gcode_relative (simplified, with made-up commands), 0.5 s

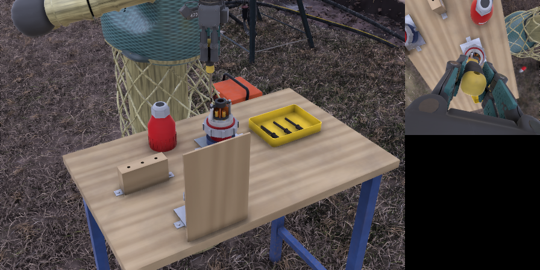R 611 -202 330, -2 -1 -100, -75 66 1, 31. Base. Camera 1723 -943 913, -71 45 -54, 55 84 -2

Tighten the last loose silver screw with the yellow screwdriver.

G91 G1 X-0.3 Y0.7 Z-12.5 A0.0 B0.0 C-10.5 S21.5
